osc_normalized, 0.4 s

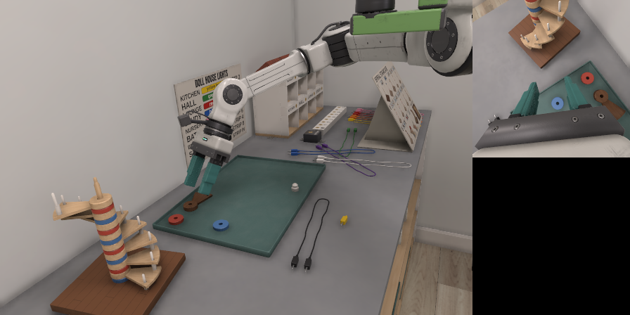R 835 109 149, 19 51 -84, 94 -35 0, 52. Base. Camera 351 672 509, 51 -77 -38, -85 -51 -10

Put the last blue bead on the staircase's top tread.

[-0.071, -0.235, -0.319, 0.092, -0.029, 0.029, -0.11, 0.000, 0.000, 0.000]
